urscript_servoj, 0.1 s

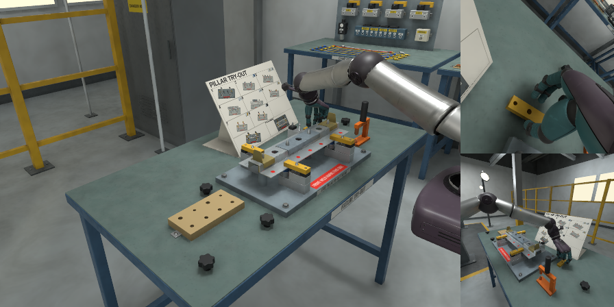R joints 8 70 -24 43 -15 59 80, 707 -293 16, 0 0 -100, 4 -100 0, 37, tips 15 21 124, 24 73 125, 6 73 125, -10 40 66, -22 39 60. Torso joints 686. Base. Camera -56 916 591, 65 -62 -45, -70 -71 -4
servoj([0.1343, 1.2194, -0.4140, 0.7485, -0.2661, 1.0210, 1.4008])
rq_move(155)
set_thumb([0.015, 0.021, 0.124])
set_index([0.024, 0.073, 0.125])
set_middle([0.006, 0.073, 0.125])
set_ring([-0.010, 0.040, 0.066])
set_little([-0.022, 0.039, 0.060])
set_torso([0.686])
set_base([0.000, 0.000, 0.0000])

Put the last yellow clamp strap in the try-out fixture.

servoj([0.1322, 1.2472, -0.4168, 0.7526, -0.2655, 0.9946, 1.4199])
rq_move(178)
set_thumb([0.015, 0.025, 0.124])
set_index([0.024, 0.069, 0.125])
set_middle([0.006, 0.068, 0.125])
set_little([-0.022, 0.039, 0.059])
